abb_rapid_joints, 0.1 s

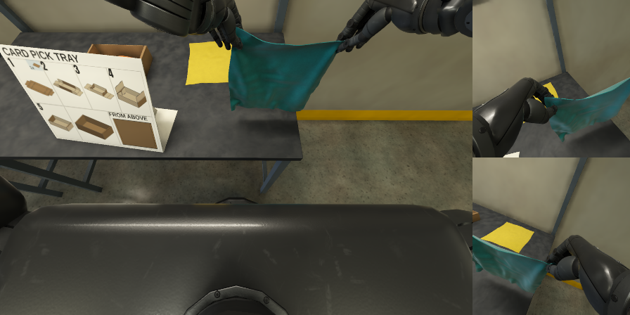R joints 135 75 -123 125 76 -47 64, 452 -246 313, 18 36 -92, 98 -1 19, 0, tips 13 43 124, 22 50 126, 3 49 127, -13 46 122, -28 49 109. L joints 140 23 -128 122 57 -42 126, 454 -8 314, 18 -39 -90, -98 1 -20, 0, tips 16 -45 122, 21 -56 125, 4 -54 124, -13 -51 121, -28 -52 109. Torso joints 327. Base. Head 0 66. Camera 59 -4 574, 39 0 -92, 0 -100 0
T_ROB_R: MoveAbsJ [135.5,74.9,-123.0,125.3,75.7,-47.1,63.9], vmax, fine, tool0;
T_ROB_R: g_MoveTo 0.0;
T_ROB_R: Set_thumb [12.7,43.2,123.8];
T_ROB_R: Set_index [22.4,50.0,125.6];
T_ROB_R: Set_middle [3.0,48.7,126.7];
T_ROB_R: Set_ring [-12.8,46.5,121.6];
T_ROB_R: Set_little [-27.9,48.7,108.7];
T_ROB_L: MoveAbsJ [139.6,23.0,-127.7,122.3,57.3,-41.9,125.9], vmax, fine, tool0;
T_ROB_L: g_MoveTo 0.0;
T_ROB_L: Set_thumb [16.3,-45.0,122.5];
T_ROB_L: Set_index [21.3,-56.4,125.1];
T_ROB_L: Set_middle [4.5,-54.2,124.4];
T_ROB_L: Set_ring [-12.7,-51.1,121.4];
T_ROB_L: Set_little [-27.6,-52.4,109.3];
Set_torso [326.5];
Set_base [0.0,0.0,0.0];
Set_head [0.0,66.0];

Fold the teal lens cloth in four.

T_ROB_R: MoveAbsJ [135.2,71.7,-123.1,129.7,73.7,-50.6,71.5], vmax, fine, tool0;
T_ROB_R: Set_thumb [16.3,59.7,117.0];
T_ROB_R: Set_index [19.9,36.4,119.6];
T_ROB_R: Set_middle [4.2,40.8,122.2];
T_ROB_R: Set_ring [-12.8,47.2,121.6];
T_ROB_R: Set_little [-27.9,49.2,109.2];
T_ROB_L: MoveAbsJ [139.6,30.0,-127.0,127.3,62.9,-45.3,117.5], vmax, fine, tool0;
T_ROB_L: Set_thumb [16.2,-53.1,119.4];
T_ROB_L: Set_index [20.6,-48.5,122.2];
T_ROB_L: Set_middle [4.6,-51.8,123.4];
T_ROB_L: Set_little [-27.5,-52.4,109.3];
Set_base [0.0,-0.1,0.0];
